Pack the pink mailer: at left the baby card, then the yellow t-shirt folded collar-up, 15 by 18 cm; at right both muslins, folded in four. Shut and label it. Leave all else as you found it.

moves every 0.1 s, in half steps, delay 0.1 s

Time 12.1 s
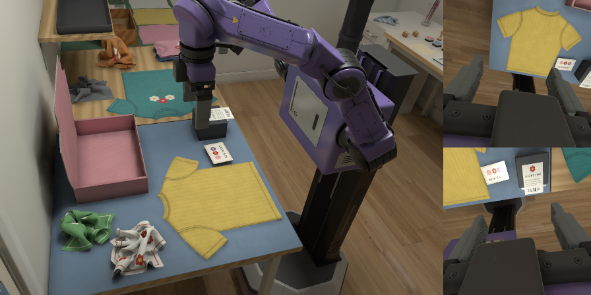C539 R507625528500600500468500595094e536605599 L495615419500600500469500595094e572592431

R501512496500492500500
R503520493500488500500
R502526491500482500500
R504532491500480500500
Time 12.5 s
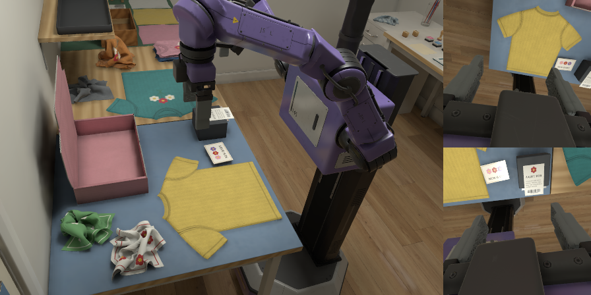C539 R507629527500600500462500592094e534606599 L495615418500600500469500595094e572592431

R504538489500476500500
R505544487500472500500
R505550485500468500500
R505554485500466500500e472534502
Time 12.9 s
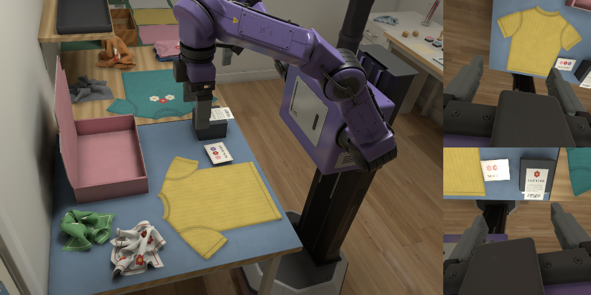C539 R508636525500600500447500585094e531610600 L495615418500600500469500595094e572592431

R505556483500464500500e469538500
R507560482500462500500
R506564480500458500500
R508566480500458500500
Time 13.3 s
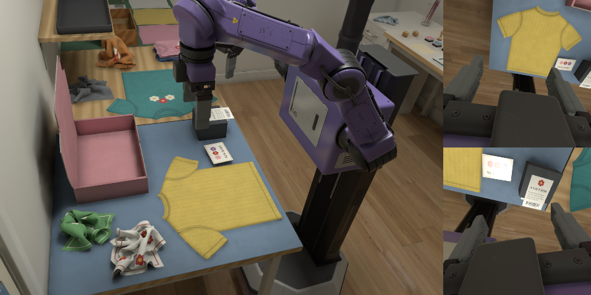C539 R509647522500600500428499570094e525617600 L495615418500600500469500595094e572592431

R508568480500456500500
R508568480500456500500
R506570478500454498500e470544492
R506570478498454498500
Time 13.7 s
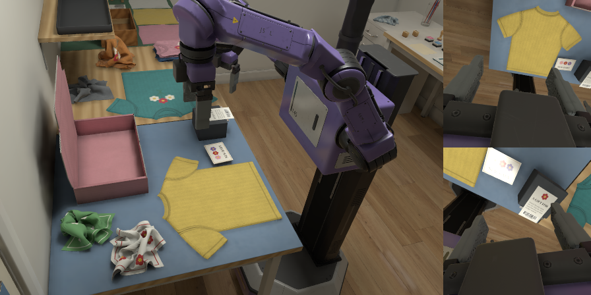C539 R510659518500600501412499547094e521623599 L495615418500600500469500595094e572592431

R506572478498456500500
R508570480498456500500
R508568480500456500500
R508566480500456500500e476542484
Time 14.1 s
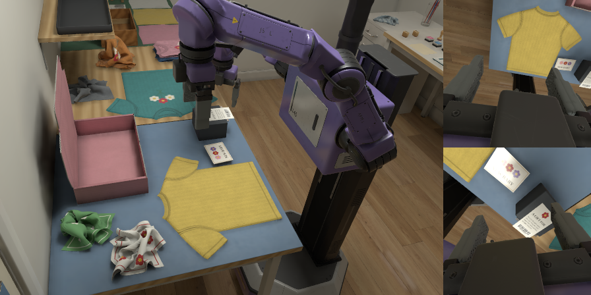C539 R511672514500600500402500521094e516630597 L495615418500600500469500595094e572592431

R508566480500458500500e476544484
R506564480500460500500e478544484
R507560482500462500500
R507556482500464500500
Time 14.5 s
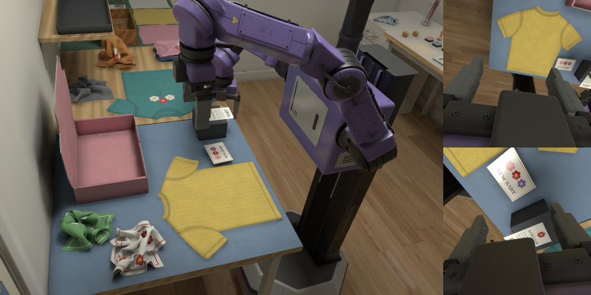C539 R512684511500600500400500495094e512638594 L495615418500600500469500595094e572592431

R507552484498466500500
R505548485498468500500
R503544487500472500500
R504538489500476500500
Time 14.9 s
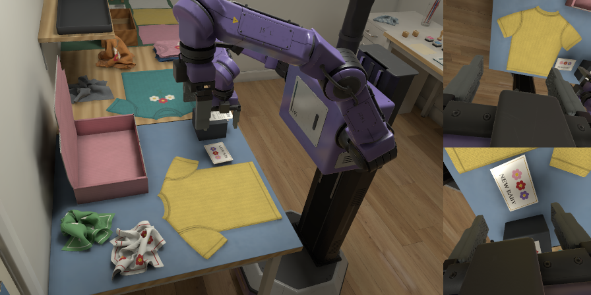C539 R513693508500600500403500475094e510643592 L495615418500600500469500595094e572592431

R502532491500480500500
R503526493500484500500e495526495
R503518495500488500500
R501512496500492500500
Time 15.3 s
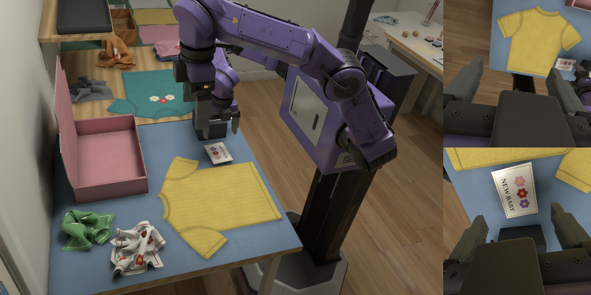C539 R514698506500600500406501465094e509648590 L495615418500600500469500595094e572592431

hold
hold
hold
R502508500
R500518500
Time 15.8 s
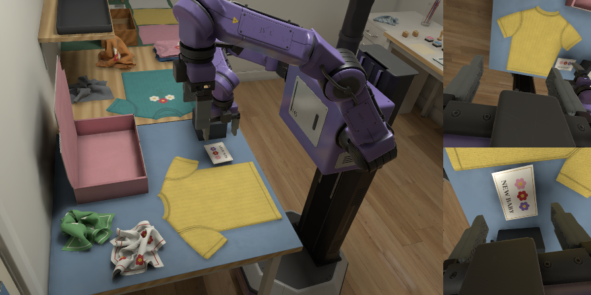C539 R514699506500600500407500463094e509648590 L495615418500600500469500595094e572592431

R500534502
R500548502500500500496
R500558500
R500564500e502542500
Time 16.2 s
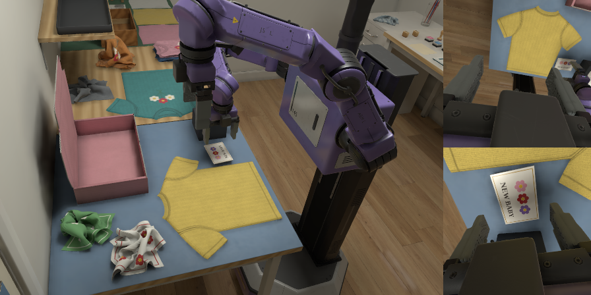C539 R514705506501600500407501463090e509652590 L495615418500600500469500595094e572592431

R500564500e502540502
R500560500e503536504
R500546500e502524502
R500532500498500500497
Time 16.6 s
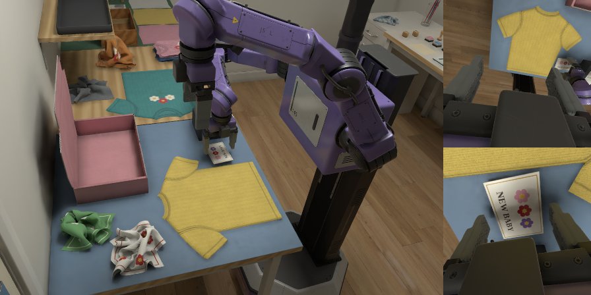C539 R514716506501600500407501463090e509658590 L495615418500600500469500595094e571592431

R500518500
hold
hold
hold
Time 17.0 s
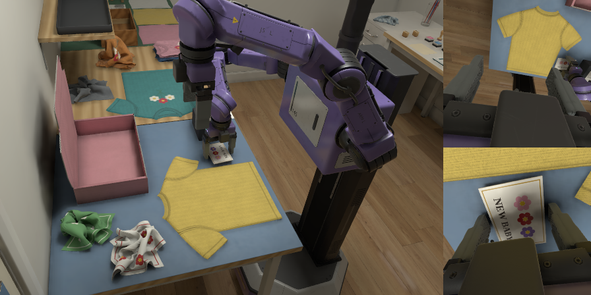C539 R514720506500600499407500463087e510660590 L495615418500600500469500595094e572592431

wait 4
R500500500500500500497
R500500500500500500496
hold
R500498500500500500497
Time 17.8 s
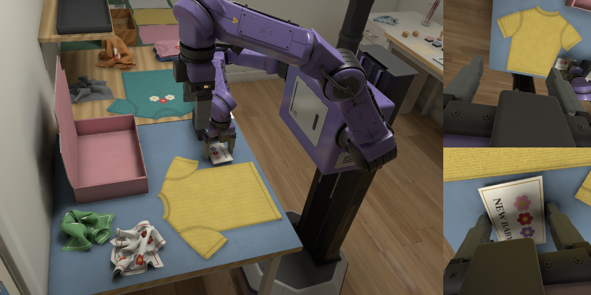C539 R514720506500600499407500463083e510660590 L495615418500600500469500595094e572592431

hold
hold
hold
R502500500500500502497
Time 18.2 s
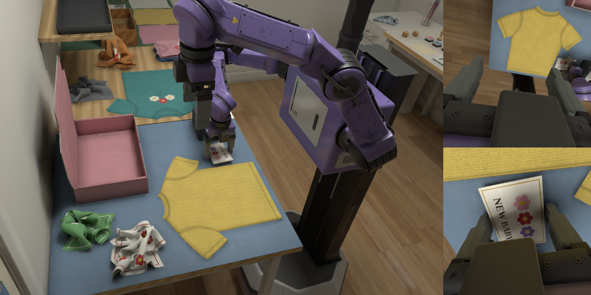C539 R513719506500600499407500463080e510660590 L495615418500600500469500595094e572592431

hold
R500500500500500500497
hold
R500500500500500500497
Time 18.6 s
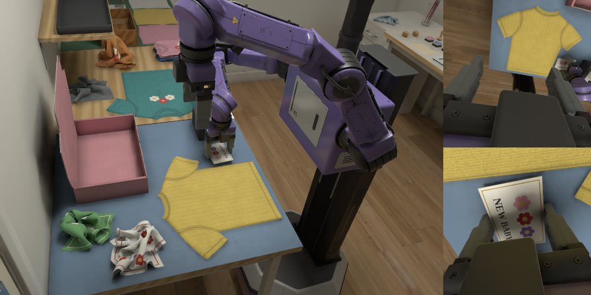C539 R514719506500600499407500463074e509660590 L495615418500600500469500595094e572592431

hold
hold
R500500500502500500496
R500500500502500500509
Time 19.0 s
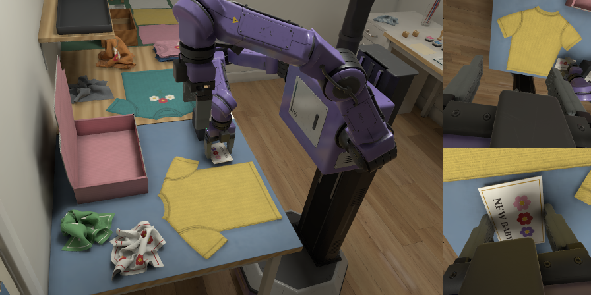C539 R514719506500600500407500463073e509659590 L495615418500600500469500595094e572592431

hold
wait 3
R498478498
R493454497
R489434494e495468497
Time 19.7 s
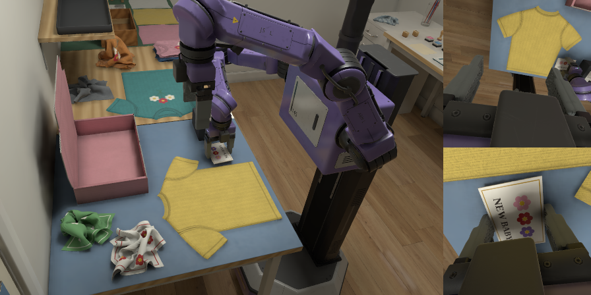C539 R513718506500600500407500463074e509657590 L495615418500600500469500595094e572592431

R484430491e494470493
R477444488e493476487
R468460484
R457472478
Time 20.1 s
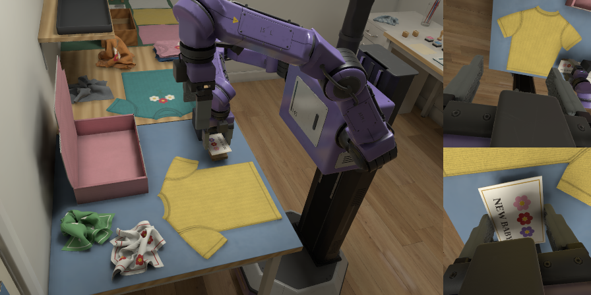C539 R510706504500600500407500463074e508652588 L495615418500600500469500595094e572592431

R443476473498502500500
R432478469
R426480466498504500500e487496464
R419480463e487498456
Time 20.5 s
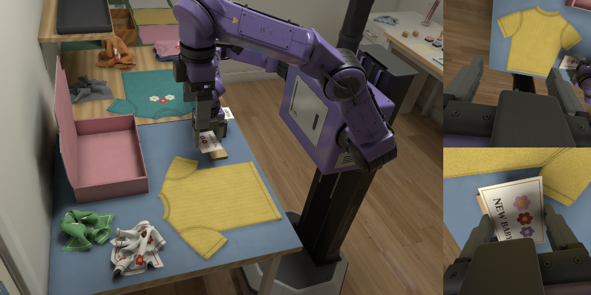C539 R500702500500600500407500464074e506650582 L495615418500600500469500595094e572592431

R412482461500504502500e486500450
R408484460500504502500e484500444
R406484458e488498439
R406486458498504500500e489498435
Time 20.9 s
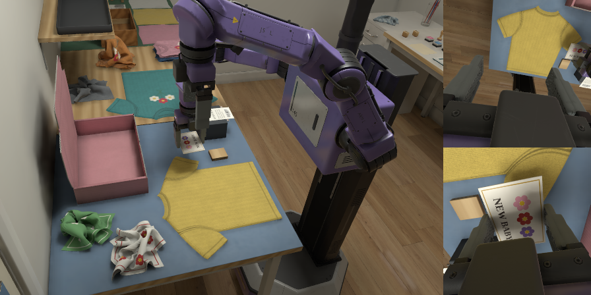C539 R484699493501600500406501466074e503650573 L495615418500600500469500595094e572592431

R408488458498504502500e490500433
R410490459e494500430
R414490460500504502500e497502423
R419492465
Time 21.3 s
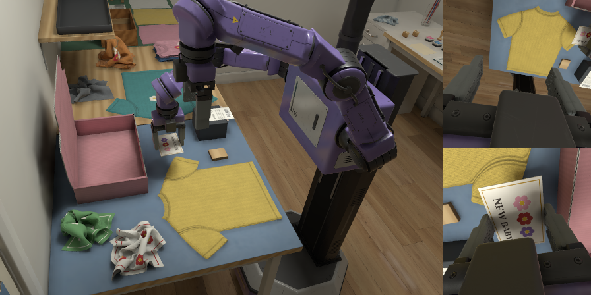C539 R468696485501600500405501468074e502650560 L495615418500600500469500595094e572592431

R428494468500504502500
R438496474
R449496478
R462496483498502502500
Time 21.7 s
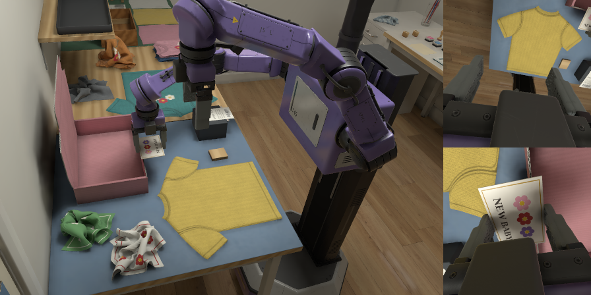C539 R455695480501600500405501470074e503649547 L495615418500600500469500595094e572592431

R473498489
hold
hold
hold
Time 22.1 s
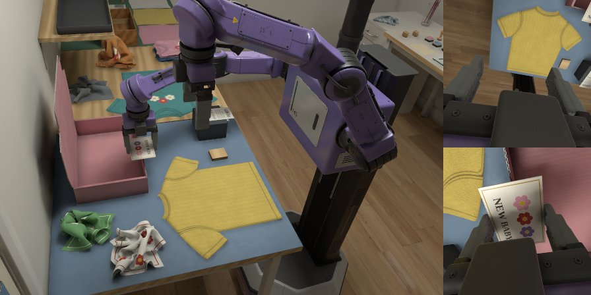C539 R451695478500600500404500471074e503648543 L495615418500600500469500595094e572592431

hold
B504500500
B517500500
B533500500
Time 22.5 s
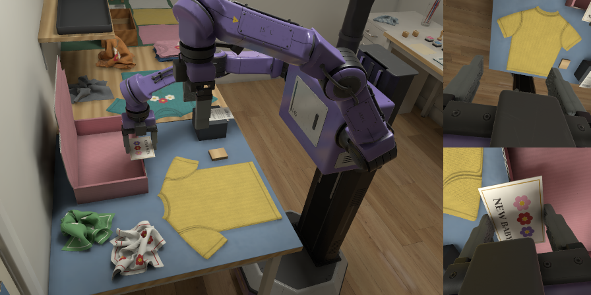C539 R449694478499600499404499471074e501648542 L494614418499600500469500595094e569592430

B545500500
B549500500
B544500500
B532500500
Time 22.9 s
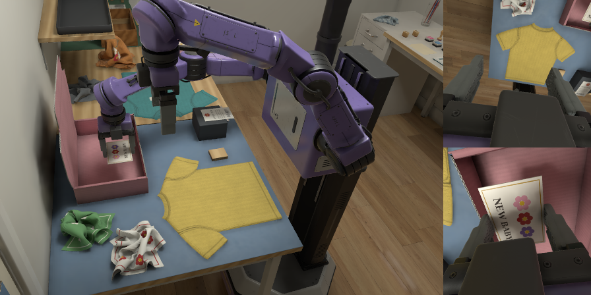C539 R429696471501600500404501471074e483648536 L473615411501600500469500595094e551592424

hold
hold
R509492502
hold
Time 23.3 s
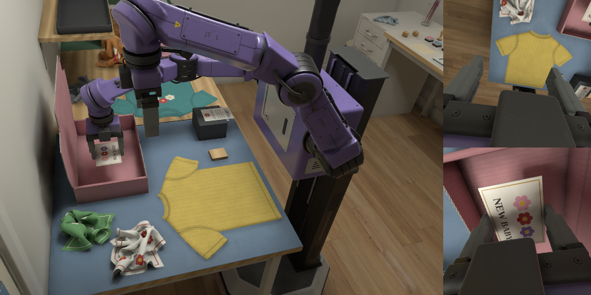C539 R427694470500600500404500471074e480648535 L472614411500600500469500595094e548592423

hold
hold
hold
hold
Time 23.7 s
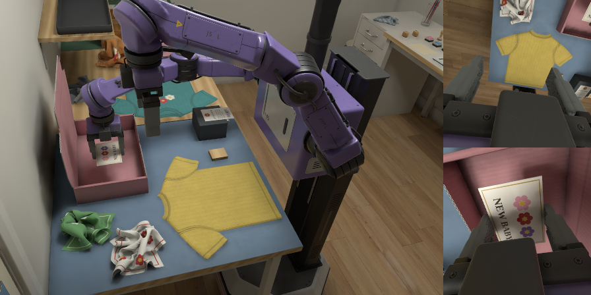C539 R426695470500600500404500471074e480648535 L471615410500600500469500595094e548592423

R502504502
R500516500
R498534500
R498546500
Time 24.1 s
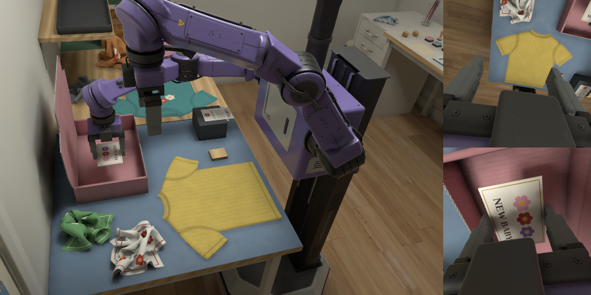C539 R427697470500600500404500471074e480649535 L471615411500600500469500595094e548592423

R500556500
R500562500
R500566500e502536502
R498568500
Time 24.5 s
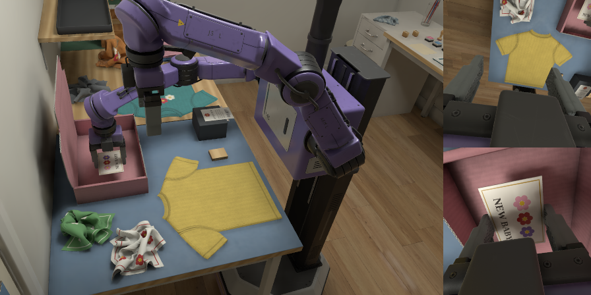C539 R427708470500600500404500471074e480654536 L471615411500600500469500595094e548592423

R498562500
R498556500
R500542500
R500530500
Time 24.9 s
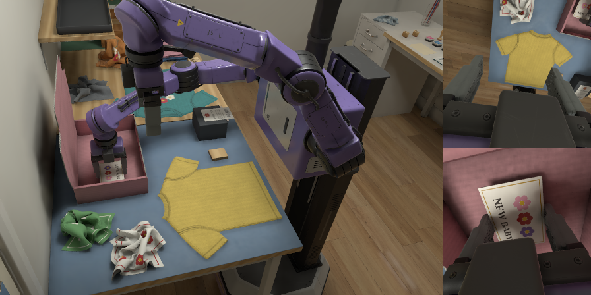C539 R426719470500600500404500471074e480659535 L471615411500600500469500595094e548591423

R500514500
R500506500
hold
hold
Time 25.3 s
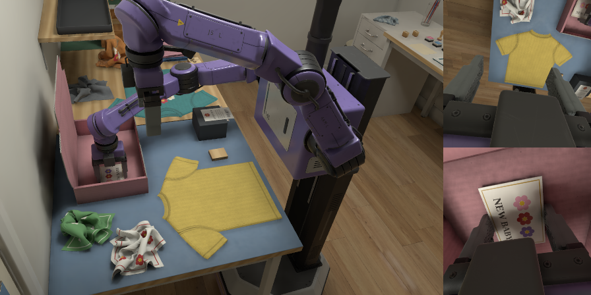C539 R426721470500600500404500471074e480660535 L471615411500600500469500595094e548591423

hold
R500498500500500500510
hold
hold
hold
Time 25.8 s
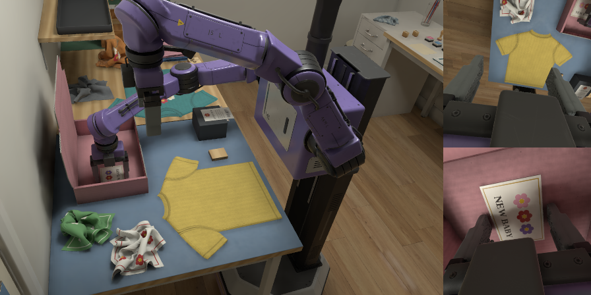C539 R426721470500600500404500471084e480660535 L471615411500600500469500595094e548591423

hold
hold
R500500500500500500503
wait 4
R502486500
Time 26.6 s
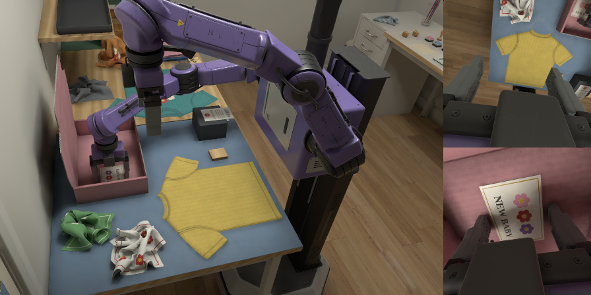C539 R426721470500600500404500471087e480660534 L471615411500600500469500595094e548591423

R502468500
R502442502e496480509
R503426504
R504412501
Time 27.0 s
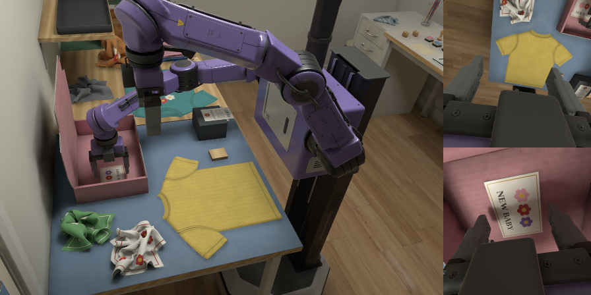C539 R427712470500600500404500471087e480657536 L471615411500600500469500595094e548591423

R504408501
R506418501
R509432504502502500494e499470504
R524448507502508500500e499480523
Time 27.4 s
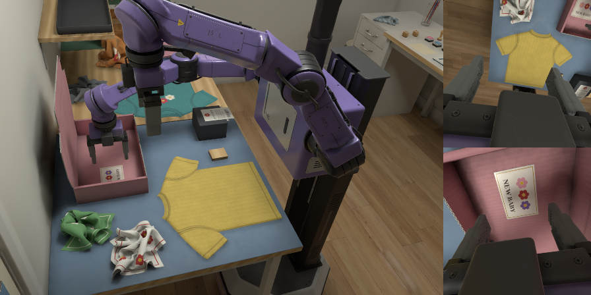C539 R428697471500600500404500471085e479649537 L471615411500600500469500595094e548591423

R542458514500518500487
R563466520500528500500
R579470527500538500492
R590474529500542498500e498474572
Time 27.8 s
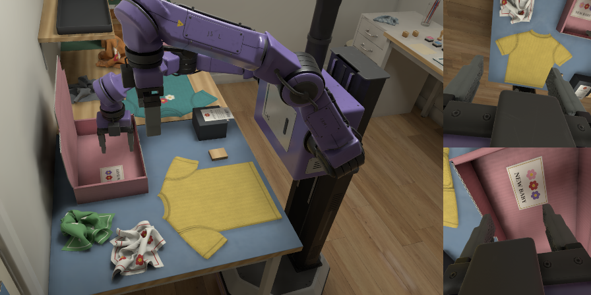C539 R437690474499600500401499485064e478645547 L471615411500600500469500595094e548592423

R588480529500542498496e501478563
R572486524500534498500
R553490518502524498500
R530496508502514498500
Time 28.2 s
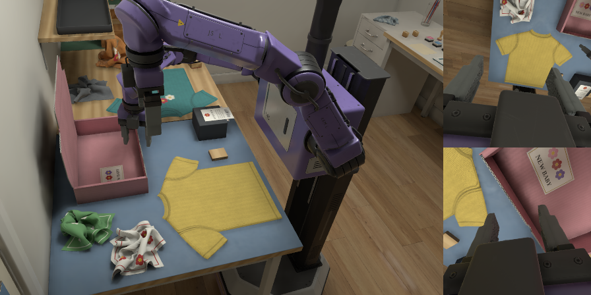C539 R450687478499600500400499507060e479641557 L471615411500600500469500595094e548592423

R515500503
hold
hold
hold
B496500500
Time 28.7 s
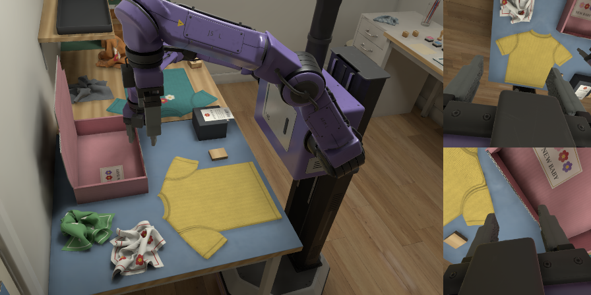C539 R452687478500600500401500510060e479640558 L471615411500600500469500595094e548592423

B484500500
R502498500 B468500500
B455500500
B448500500
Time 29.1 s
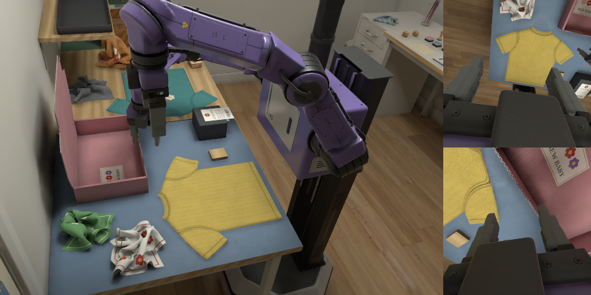C539 R459688481500600501401500510060e490640561 L478616413501600500469500595094e559592426

B449500501
B457500501
B471500500
hold
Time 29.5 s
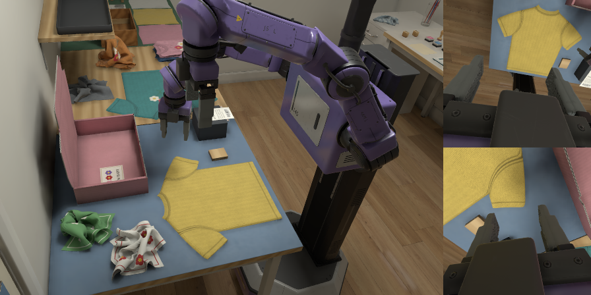C539 R480686487499600500400499510060e507640567 L500614420500600500469500595094e576592432

hold
hold
hold
hold
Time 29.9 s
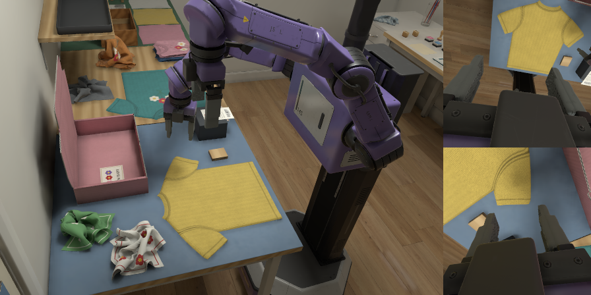C539 R480688487500600500401500510060e507640567 L499615420500600500469500595094e576592432

hold
R506500501500504500500 L500504502
R513504502500508500497 L495510505500500500497
R525508503500514500500 L494518511
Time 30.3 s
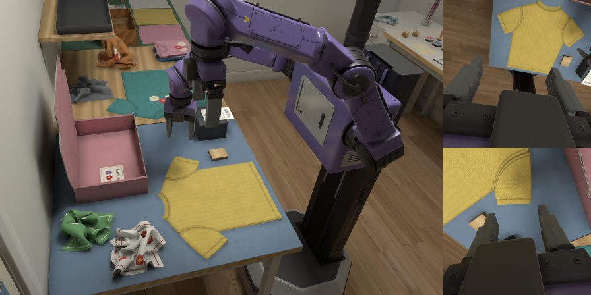C539 R481687488500600500401500511060e507640567 L500615420500600500469500595094e577591432

R540508504500518500500 L497522517500500500497
R554510505500526500500 L497530523
R565512507500532500495e504492522 L493538528500502500496
R573516508500538498500e505492524 L490548533
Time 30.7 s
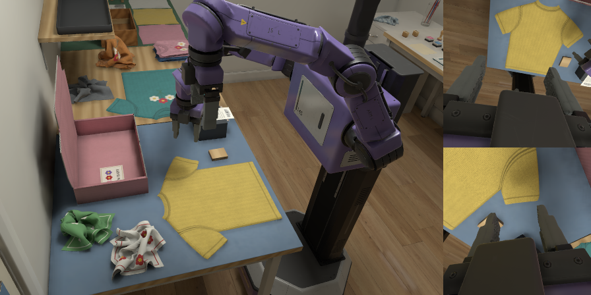C539 R489689488499600500403499524052e508638570 L499619423500600500469500595084e578590434

R579516508500540498496e505492524 L488554539500502500495
R586518509500544500500 L488558543
R590520510500546500497 L489560545500500500495
R592520510500546498500 L487564546
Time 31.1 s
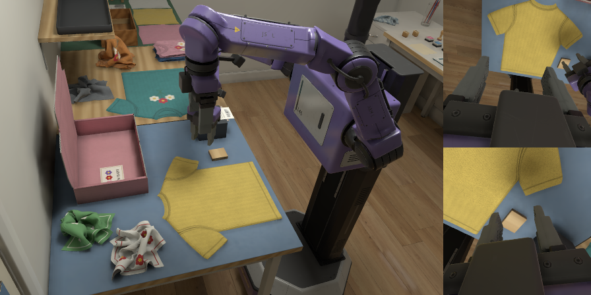C539 R503692490499600500412499548045e509635574 L497629430500600500470500595074e579589438

R592520510500546498496e506482507 L485566548500500502495
R588522509500546498500e504486501 L486570550500502502500
R584522509500544498500e504486497 L486570552500502502496
R577520509500540498500e503484495 L486570552
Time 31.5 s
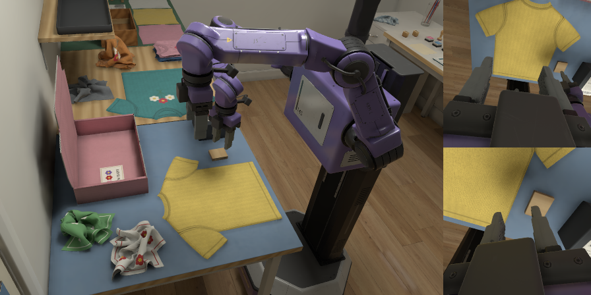C539 R519696491499600500429500571041e510632574 L494642439500600500470500595065e578590443

R569518508500536500496e502484491 L486568550500500500496
R558518506500532500500 L486568550e482512510
R548516506500526500500 L486566550500500500497e482514502
R536516505500520498500 L485564548e480514494
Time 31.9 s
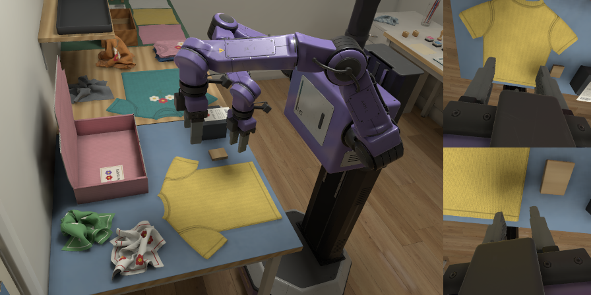C539 R531699493499600500447500585037e511629572 L492654448500600500470500595058e575592445

R527516503500516498500 L488564549500500500496e478516500
R519514502500514500500 L487566554e475520505
R519514502500512500496 L485570558500500500496e471526506
R515514503500510500500 L484576562e465532501
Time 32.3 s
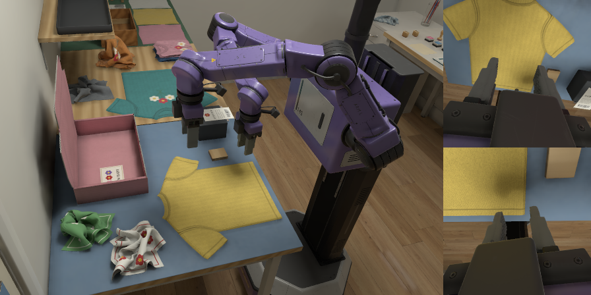C539 R536702493500600500456500590036e510629571 L490666457500600499470501596050e570595446

R515514503500510500500 L483578565500500502496e464536501
R515514503500510500500 L483582569e460542502
R515514503500510500500 L482582571500500502496e456548505
R513514503500508500500 L484584573e453556501
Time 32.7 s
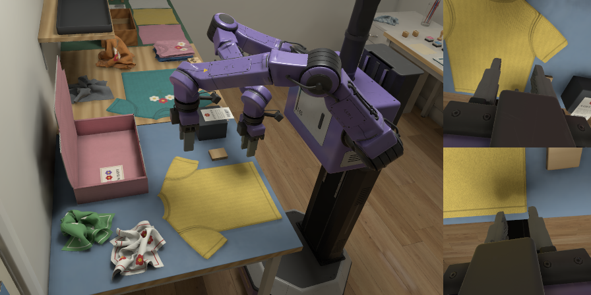C539 R539705494500600500462500592033e510629570 L487680469500600499470501596042e563603447

R511514502500508498497 L484582571502500500497e451564500
R511514502500508498497 L485580568e453568501
R510512500500508500500 L485574564500500502497e458568505
R511510502500506500500 L486568560500500502500e463568510
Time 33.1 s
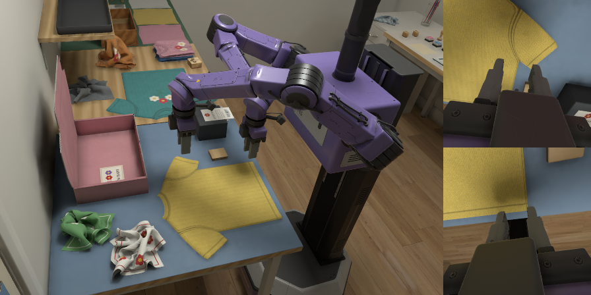C539 R541707494500600500467500594030e510630569 L484695482501600500470500596036e554615447

R509510502500504500500 L487560554e467568511
R506508501500504500500 L489552545e474562511
R504508501500504500500 L492544538e480554510
L493532528e487540509
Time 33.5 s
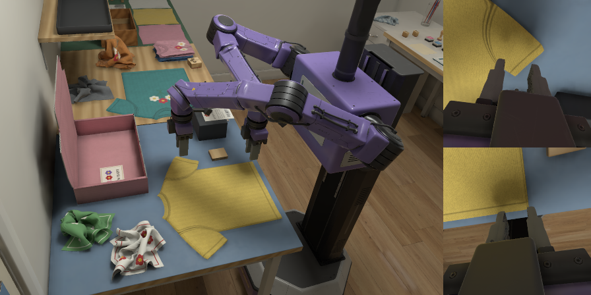C539 R542709494500600500470500595030e510630568 L482706491500600500470500596036e549626449

R504502501500502500500 L496522519500500502497e491528506
R502500500
L498504502500500500500
L500500500
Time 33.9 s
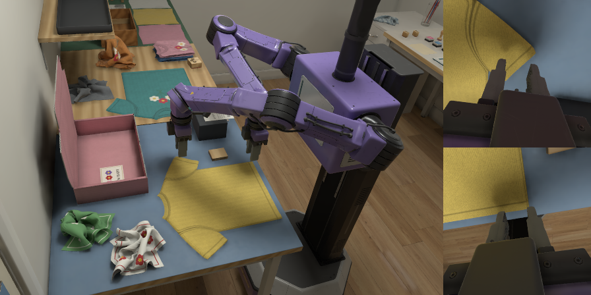C539 R542709495500600500471500596030e510630568 L481709494499600500470500596033e548630450

hold
hold
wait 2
R500508500 L498508498
R498520500 L496518499
